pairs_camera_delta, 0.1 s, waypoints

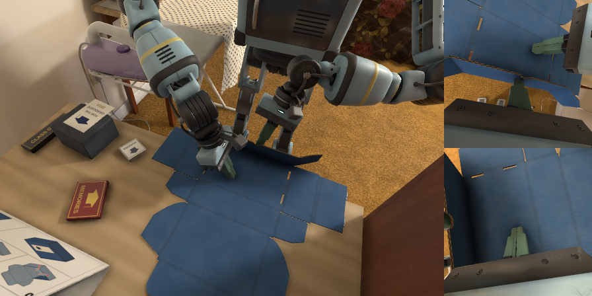R 22 67 650, 36 70 61, -37 71 -60, 0. L 107 -17 674, -41 78 47, -89 -46 -1, 0. Base. Camera 565, 4 -63 -78

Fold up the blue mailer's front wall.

R: position x=+0 y=+3 z=+8 rotation rx=+0.6 ry=-0.3 rz=+0.0 grip=+5 | L: position x=+15 y=-13 z=+8 rotation rx=+2.3 ry=+2.2 rz=-0.5 | base forward=+0 left=+0 turn_left=+0.0
